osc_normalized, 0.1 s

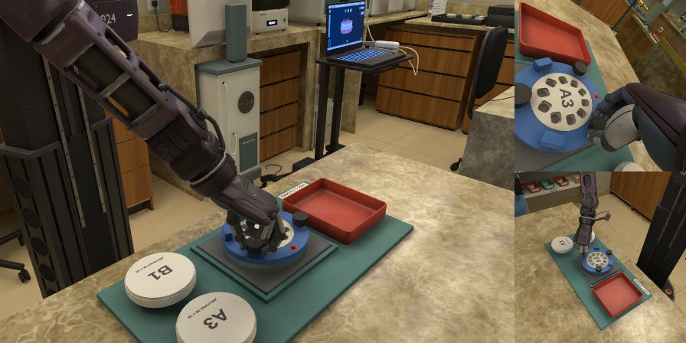R 509 -233 66, -1 0 -100, 93 36 -1, 16, tips 13 25 104, 20 53 105, 4 54 105, -9 36 47, -18 35 43. Base. Camera 699 -678 427, -34 82 -45, 92 39 0

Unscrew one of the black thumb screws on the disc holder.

[0.000, 0.000, 0.000, 0.000, 0.000, 0.000, 0.95, -0.001, -0.084, 0.044, 0.008, 0.036, 0.015, 0.002, 0.051, 0.022, 0.000, 0.000, 0.000, 0.000, 0.000, 0.000, 0.000, 0.000, 0.000]
